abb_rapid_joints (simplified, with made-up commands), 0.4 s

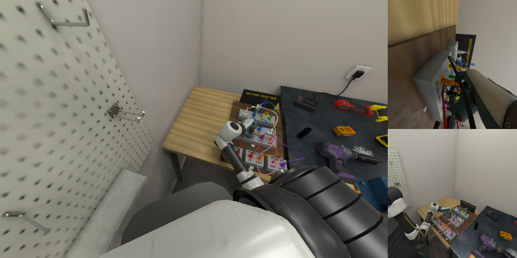R joints -5 18 99 -46 -87 20, 316 -492 69, -45 -67 -59, 81 -58 4, 0, tips 16 37 107, 21 57 110, 7 45 62, -10 44 56, -22 42 51. Torso joints 422. Base. Head -22 53. Camera 60 -32 666, 55 -22 -81, -37 -93 0
MoveAbsJ [-5.0,17.8,99.1,-45.8,-86.7,20.3], v10, fine, tool0;
g_MoveTo 0.0;
Set_thumb [15.8,36.7,106.9];
Set_index [21.3,57.1,110.1];
Set_middle [6.6,45.4,62.0];
Set_ring [-10.2,43.8,55.8];
Set_little [-21.8,42.4,50.5];
Set_torso [421.9];
Set_base [0.0,0.0,0.0];
Set_head [-21.9,53.4];

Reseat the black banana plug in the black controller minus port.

MoveAbsJ [-4.7,17.3,98.3,-46.9,-87.0,21.9], v20, fine, tool0;
Set_thumb [20.3,56.0,94.9];
Set_index [22.8,37.3,96.3];
Set_middle [6.6,45.4,63.0];
Set_ring [-10.2,42.8,55.8];
Set_little [-21.3,42.4,50.6];
Set_base [0.1,0.0,0.0];
